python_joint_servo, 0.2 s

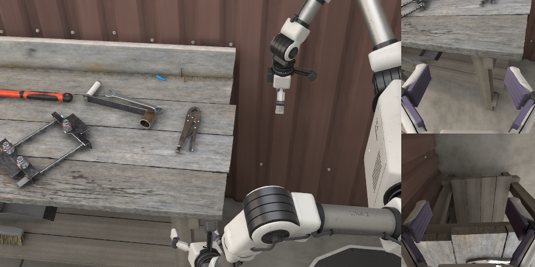R joints 157 46 133 -74 -44 46, 379 -382 852, 0 0 -100, 0 100 0, 96. L joints 120 17 106 95 -62 -4, 593 155 853, 41 -86 -31, -91 -34 -25, 96. Torso joints 555. Camera 426 1078 2148, 10 -70 -71, -99 -12 -2
right.servo_j([2.734, 0.809, 2.328, -1.289, -0.761, 0.803])
right.gripper.move(0.096)
left.servo_j([2.088, 0.303, 1.857, 1.654, -1.086, -0.063])
left.gripper.move(0.096)
torso.move(0.555)

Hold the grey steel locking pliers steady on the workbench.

right.servo_j([2.670, 0.694, 2.209, -0.974, -0.704, 0.654])
left.servo_j([2.090, 0.218, 1.824, 1.679, -1.103, 0.007])
